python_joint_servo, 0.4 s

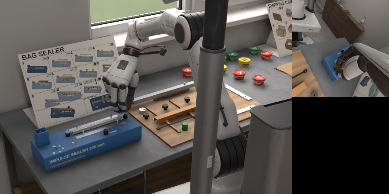R joints 1 28 85 -6 111 -168, 559 92 107, 0 1 -100, -58 82 1, 15, tips 21 47 176, 34 84 178, 8 83 178, -15 61 79, -31 59 72. Torso joints 388. Base. Camera -729 631 887, 80 -39 -47, -43 -90 1
arm.servo_j([0.010, 0.486, 1.487, -0.112, 1.931, -2.929])
arm.gripper.move(0.015)
arm.move_thumb(0.021, 0.047, 0.176)
arm.move_index(0.034, 0.084, 0.178)
arm.move_middle(0.008, 0.083, 0.178)
arm.move_ring(-0.015, 0.061, 0.079)
arm.move_little(-0.031, 0.059, 0.072)
torso.move(0.388)
base.move(0.000, 0.000, 0.000)

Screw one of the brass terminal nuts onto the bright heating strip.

arm.servo_j([0.010, 0.488, 1.489, -0.110, 1.926, -2.929])
arm.gripper.move(0.000)
arm.move_thumb(0.023, 0.062, 0.172)
arm.move_index(0.032, 0.074, 0.175)
arm.move_middle(0.009, 0.078, 0.176)
arm.move_ring(-0.014, 0.061, 0.080)
arm.move_little(-0.030, 0.059, 0.072)
